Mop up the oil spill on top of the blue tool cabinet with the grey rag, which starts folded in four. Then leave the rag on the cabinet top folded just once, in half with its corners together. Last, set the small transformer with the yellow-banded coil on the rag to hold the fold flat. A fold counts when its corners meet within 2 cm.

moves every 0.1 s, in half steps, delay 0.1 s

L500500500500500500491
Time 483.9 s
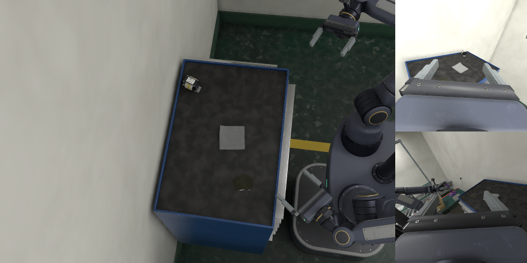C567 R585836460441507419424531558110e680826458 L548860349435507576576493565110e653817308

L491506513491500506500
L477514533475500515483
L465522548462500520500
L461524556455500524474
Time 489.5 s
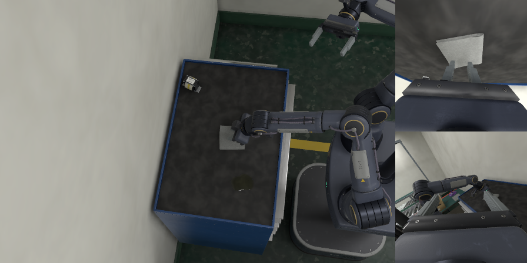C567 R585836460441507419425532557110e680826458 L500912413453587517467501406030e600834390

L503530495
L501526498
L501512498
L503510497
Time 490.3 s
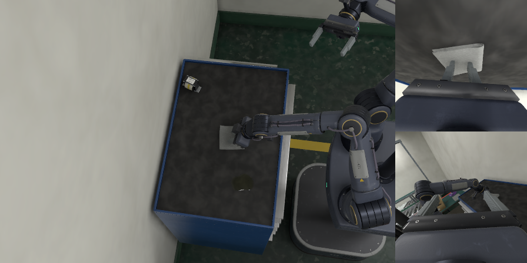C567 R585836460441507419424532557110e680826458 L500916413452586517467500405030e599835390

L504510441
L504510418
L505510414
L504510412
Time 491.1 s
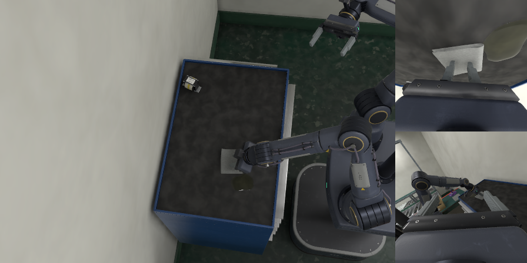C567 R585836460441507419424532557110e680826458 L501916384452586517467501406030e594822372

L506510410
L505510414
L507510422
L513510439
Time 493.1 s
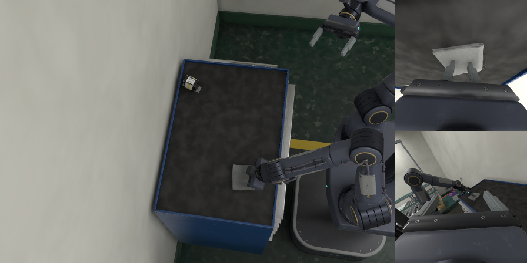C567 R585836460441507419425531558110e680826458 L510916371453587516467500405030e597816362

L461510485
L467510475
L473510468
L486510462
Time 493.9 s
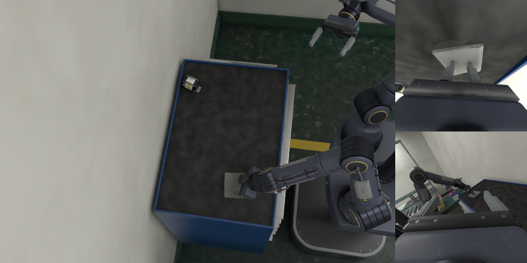C567 R585836460441507419424532557110e680826458 L504916362452586517467500406030e592815356

L542510487
L543510497
L543510508
L539510517
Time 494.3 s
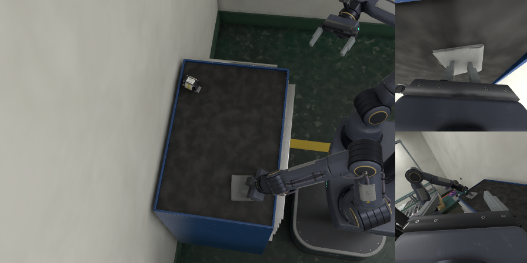C567 R585836460441507419424532557110e680826458 L512916361452586516468500405030e598812353

R500500498 L535510524
L522510531
L513510534
L506510525
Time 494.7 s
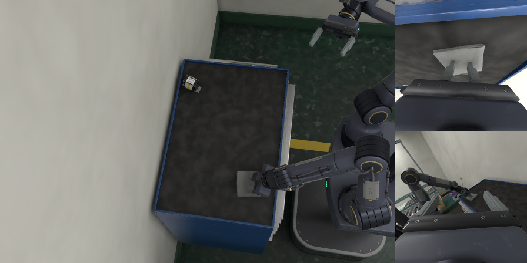C567 R585836460441507419424531557110e679826458 L516916366452586516468499405030e601812355

L503510514
hold
hold
L491510513
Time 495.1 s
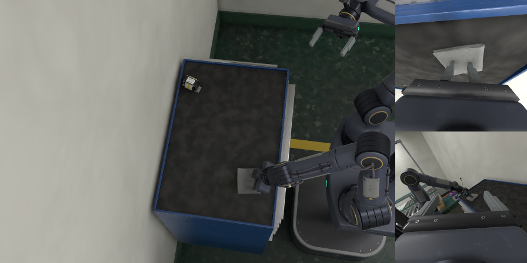C567 R585836460441507419424531558110e679826458 L517916368452586516468499405030e602813358

L479510522
L469510522
L464510513
L460510504
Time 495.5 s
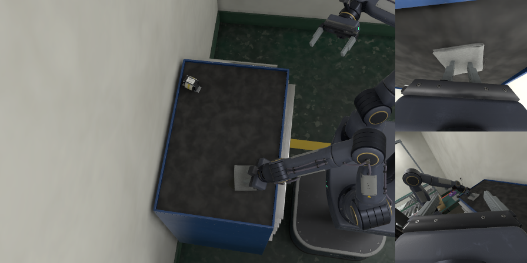C567 R585836460441507419425531558110e679826458 L512916371453587516467500405030e600814361

R499498496 L459510494
L461510483
L466510473
L477510467
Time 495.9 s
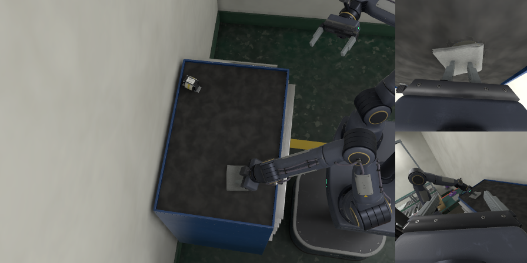C567 R585836460441507419424531558110e680826458 L505916369453587517467500406030e593817362

L490510461
L506510459
L519510462
L532510471
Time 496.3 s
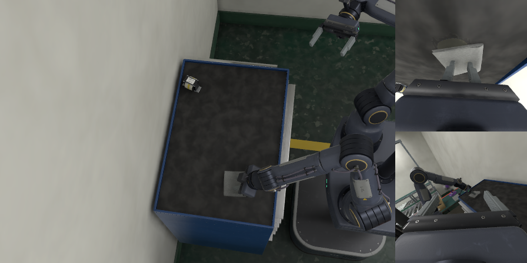C567 R585836460441507419424532557110e680826458 L504916363452586517467500406030e592815356

L539510482
L543510491
L545510499
L544510509
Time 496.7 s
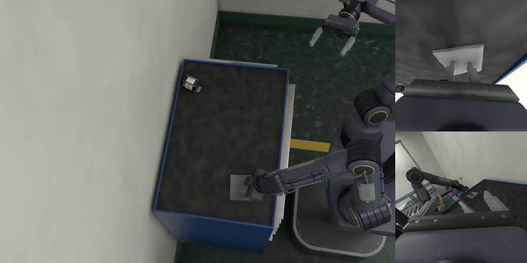C567 R585836460441507419424532557110e680826458 L510916361452586517468500405030e595813353

L538510519
R500500498 L530510527
L519510534
L505510536
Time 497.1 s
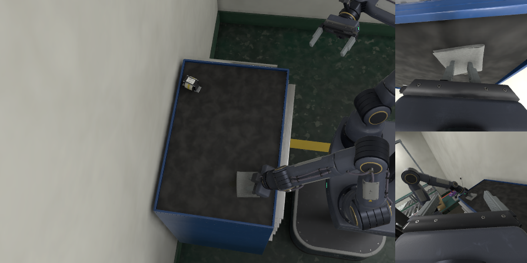C567 R585836460441507419424531557110e679826458 L516916366452586516468499405030e602812356

L490510534
L476510527
L466510521
L461510510
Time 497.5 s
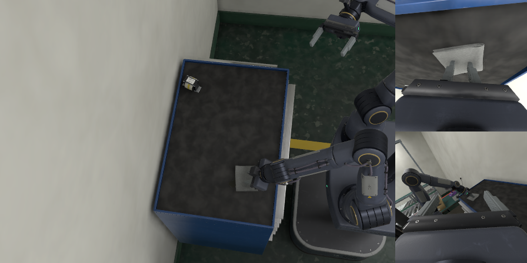C567 R585836460441507419425531558110e680826458 L513916371453587516467500405030e600815362

L461510500
R499498496 L460510490
L462510481
L472510470
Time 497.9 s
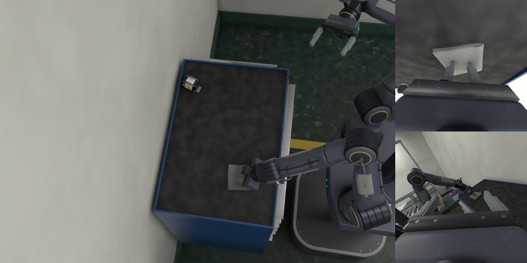C567 R585836460441507419424531558110e680826458 L506916370453587517467500406030e594817362

L482510463
L498510459
L512510460
L526510466
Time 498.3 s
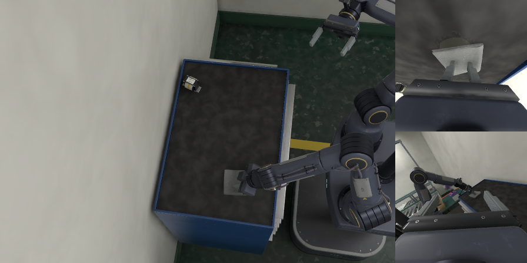C567 R585836460441507419424532557110e680826458 L504916364452586517467500406030e592815357

L535510477
L542512487
L544512495
L545510505
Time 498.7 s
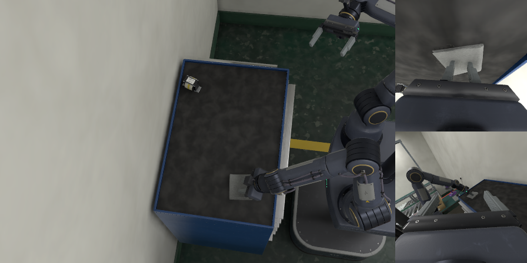C567 R585836460441507419424532557110e680826458 L511916361451586517468500405030e596812353

R500500498 L541510514
L533510525
L524510531
L511510534
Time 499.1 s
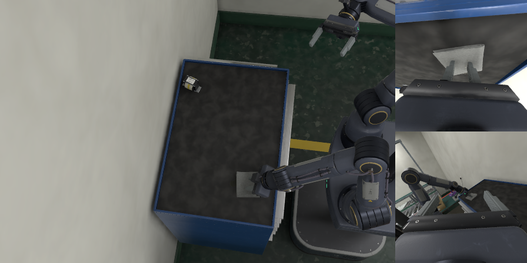C567 R585836460441507419424531557110e679826458 L516916365452586516468499405030e602812356

L494510534
L481510530
L473510523
L479510514
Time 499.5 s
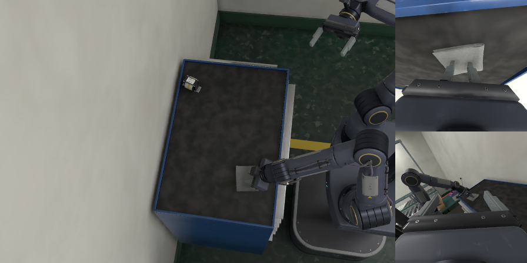C567 R585836460441507419425531558110e679826458 L515916371452587516468500405030e602814360

hold
hold
hold
L481510499
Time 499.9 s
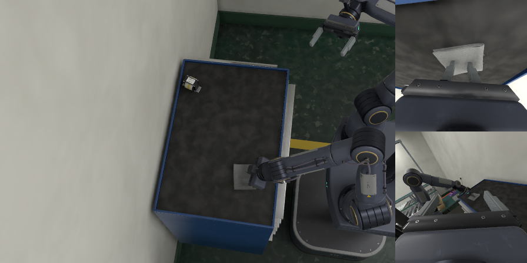C567 R585836460441507419424531558110e679826458 L513916372453587516468500405030e600815362

L467510498
L459510492
L463510483
R499498496 L470510471
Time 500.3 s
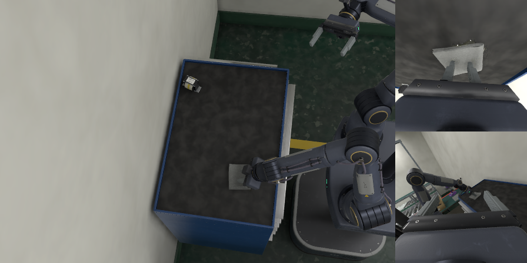C567 R585836460441507419424531558110e679826458 L507916371453587516467500405030e596816363

L478510464
L494510460
L509510461
L524512465
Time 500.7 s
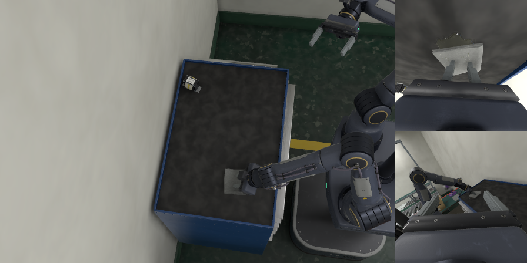C567 R585836460441507419424532557110e680826458 L504916365452586517467500406030e592815357

L534512473
L541512483
L544512495
L545512505
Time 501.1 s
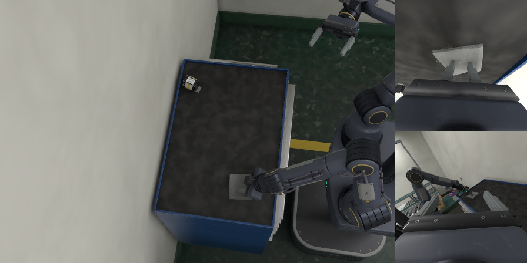C567 R585836460441507419424532557110e679826458 L511916362451586517468500405030e596812353

L543510514
L535510522
L526510530
L511510536
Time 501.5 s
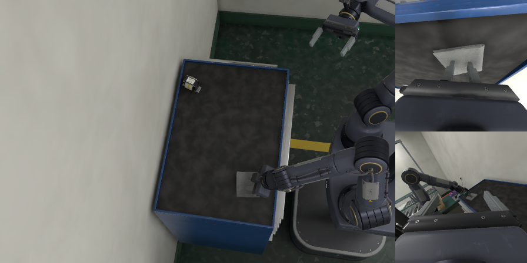C567 R585836460441507419424531557110e679826458 L517916366452586516468500405030e602812356

L497510536
L481510532
L471510522
L462510512
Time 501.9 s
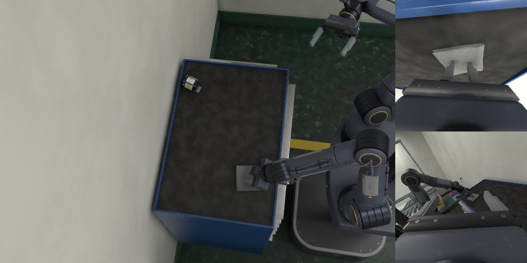C567 R585836460441507419424531558110e680826458 L515916371452587516468500405030e602814361

L459510502
L461510491e463514507
L462510481
R499500496 L470510471
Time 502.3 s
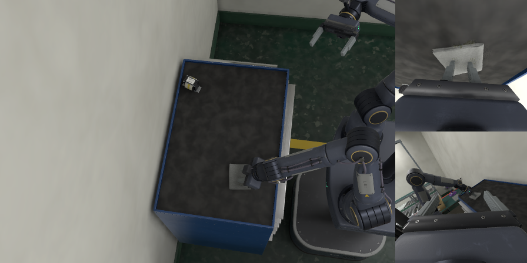C567 R585836460441507419425531558110e680826458 L508916372453587516467500406030e597816363

L480510464
L496512462
L511512462
L527512468
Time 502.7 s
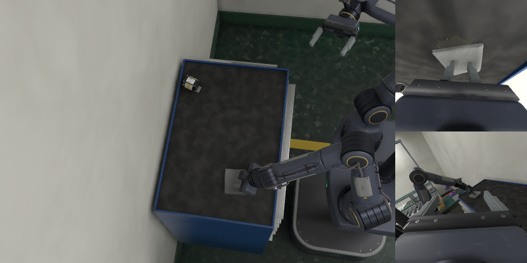C567 R585836460441507419424532557110e680826458 L505916365452586517467500406030e593815358

L537512474
L542512485
L544512495
R500498498 L543512508
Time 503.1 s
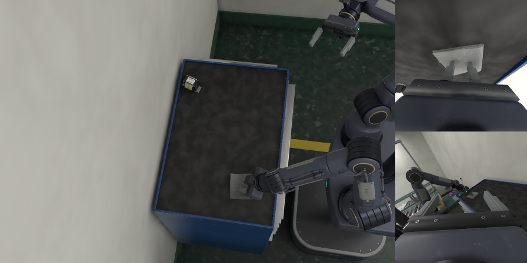C567 R585836460442507419424532557110e680826458 L510916362451586517468500405030e596813355

L541510516
L533510525
L522510531
L505512536
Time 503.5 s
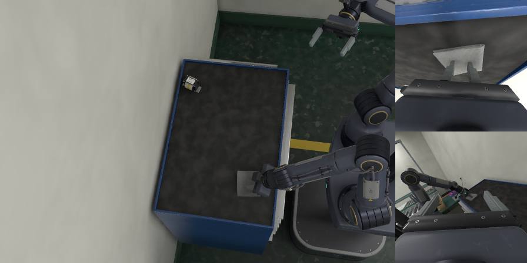C567 R585836460441507419424531557110e679826458 L517916366452586516468500405030e603812357

L490512535
L478510528
L468510521
L461510508
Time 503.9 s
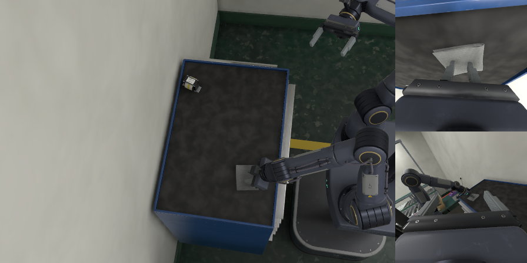C567 R585836460441507419425531558110e679826458 L514916372453587516467500405030e601815363

L460510498
R499500496 L460510488
L466510480
L477510483
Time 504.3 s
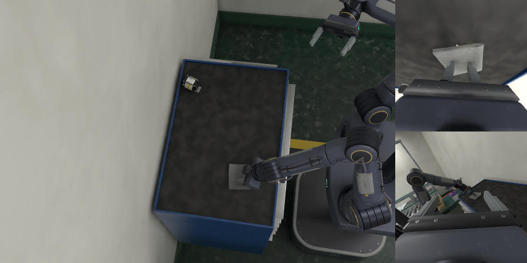C567 R585836460441507419424531558110e680826458 L507916371453587516467500406030e596816364

hold
hold
hold
L495510481
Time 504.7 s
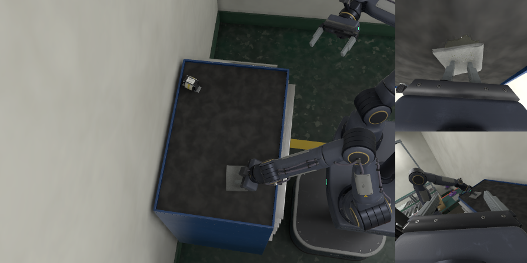C567 R585836460441507419424531557110e680826458 L506916370453587517467500406030e594817363

L494512467
L504512460
L520512464
L532512471
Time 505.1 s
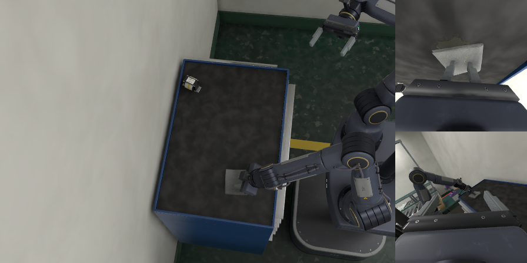C567 R585836460441507419424532557110e680826458 L506916365452586517467500406030e593815357

L539512482
L544512493
L544512501
L542510512
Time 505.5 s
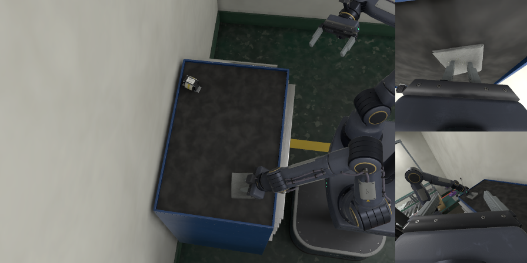C567 R585836460441507419424532557110e680826458 L513916363451586516468500405030e598812355

R500498498 L538510521
L526510528
L513510534
L495510536
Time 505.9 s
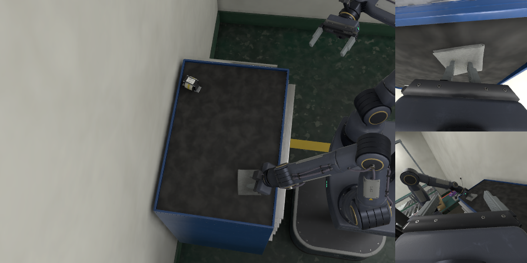C567 R585836460441507419424531557110e679826458 L517916367452586516468500405030e602812357

L481510532
R500500498 L471510522
L464510511
L461510500
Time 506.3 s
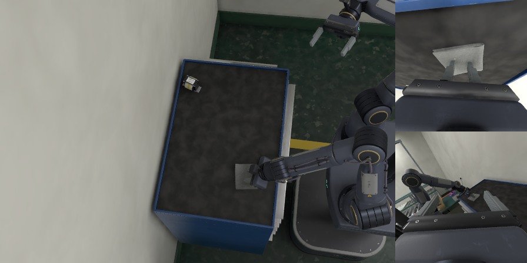C567 R585836460441507419425531558110e680826458 L513916373453587516467500405030e600815364

L460510490
L464510480
L470510471
L487510464
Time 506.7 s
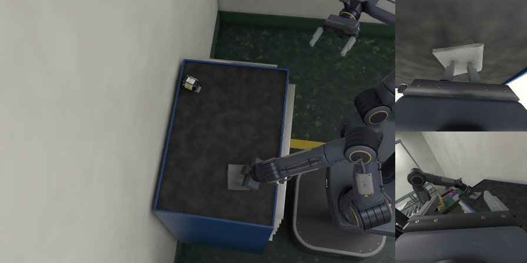C567 R585836460441507419424531558110e680826458 L506916371453587517467500406030e596816363

L500510461
L518512464
L529512470
L538512480
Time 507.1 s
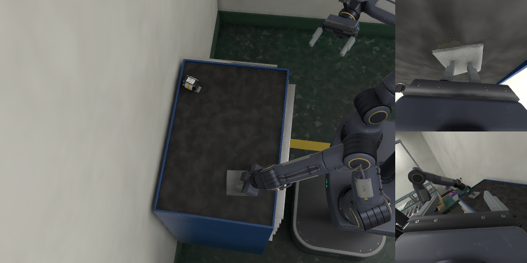C567 R585836460441507419424532557110e680826458 L508916364452586517467500405030e595814357

L543512491
L546510503
L542510512
L534510520
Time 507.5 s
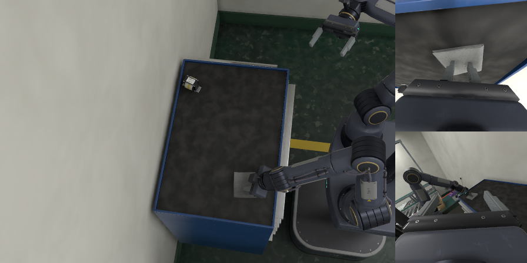C567 R585836460441507419424532557110e680826458 L515916364452586516468500405030e600812355

L526510528
L513510534
L497510536
L481510530
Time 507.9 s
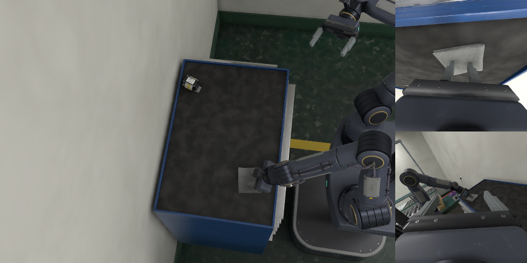C567 R585836460441507419424531558110e680826458 L517916370452586516468500405030e603813361

L471510522
L461510510
L459510500
L460510490
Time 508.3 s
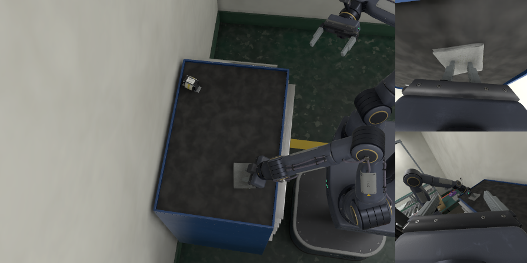C567 R585836460441507419425531558110e680826458 L511916373453587516467500405030e599816364

L465510478
L475510467
L488510462
L505510462
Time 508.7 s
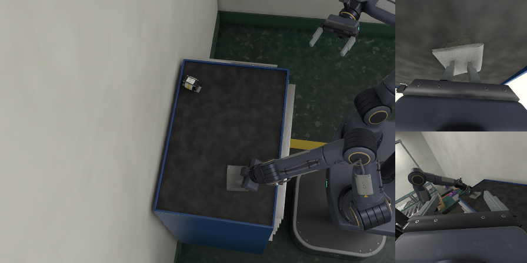C567 R585836460441507419424532557110e680826458 L506916369453586517467500406030e594816361

L520510466
L533510475
L539510482
L529512491
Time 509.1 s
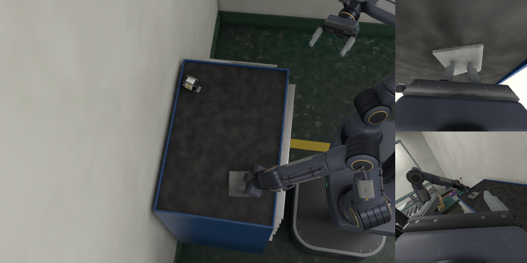C567 R585836460442507419424532557110e680826458 L510916364452586517467500405030e597813356

L515512494
hold
hold
L523510500
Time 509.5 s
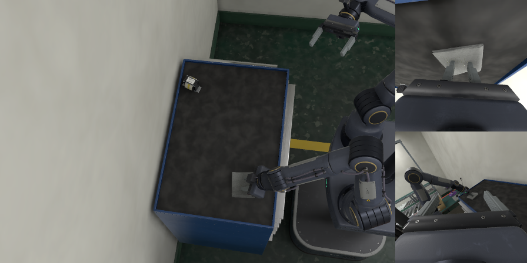C567 R585836460441507419425532557110e680826458 L511916364451586517468500405030e597813355

L537510507
L541510516
L533510525
L521510532
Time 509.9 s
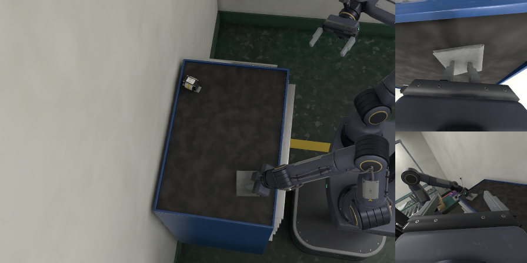C567 R585836460441507419424531557110e680826458 L517916366452586516468500405030e602812357

L505510536
L490510534
L476510527
L467510515
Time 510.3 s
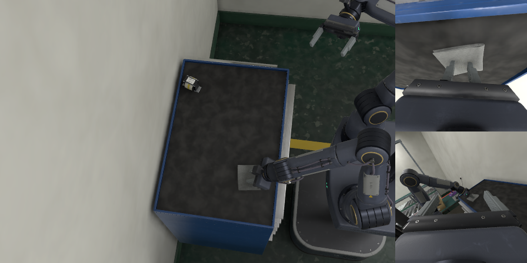C567 R585836460441507419424531558110e680826458 L516916372452587516468500405030e603814363

L460510506
L460510496
L463510485
L470510473
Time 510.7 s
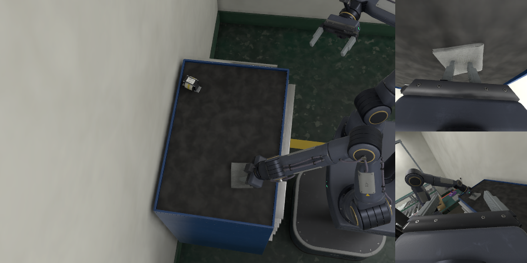C567 R585836460441507419425531558110e680826458 L509916373453587516467500406030e597816364

L481510466
L496510462
L513510464
L527510470
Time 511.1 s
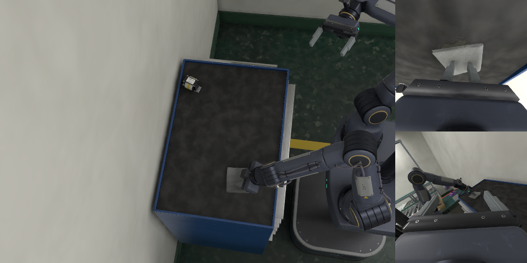C567 R585836460441507419424532557110e680826458 L507916367452586517467500406030e594816360

L538510478
L541510492
L544510501
L540510512
